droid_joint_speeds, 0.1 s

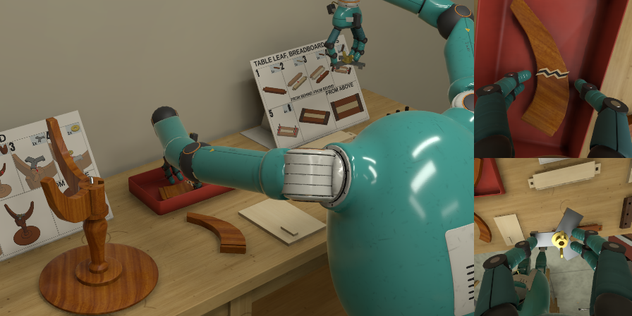R joints 127 66 -78 77 110 -108 131, 533 -240 375, 1 1 -100, 2 -100 -1, 53, tips 0 -34 145, 12 37 147, -12 36 147. L joints 85 35 -47 40 -99 79 -150, 675 178 30, 7 -31 -95, -97 -24 0, 74, tips 0 43 145, 12 -42 146, -12 -55 147. Torso joints 436. Base. Camera -1028 1123 1122, 74 -49 -46, -54 -84 1

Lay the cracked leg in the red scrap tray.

[-0.01, -0.02, -0.01, -0.03, -0.01, 0.00, -0.01, 0.70, 0.000, 0.000, 0.000, 0.000, 0.000, 0.000, 0.000, 0.000, 0.000, 0.09, 0.19, 0.01, 0.47, 0.00, 0.14, 0.62, 0.42, 0.000, 0.000, 0.000, 0.000, 0.000, 0.000, 0.000, 0.074, -0.001, 0.001, 0.000, 0.000, 0.00]
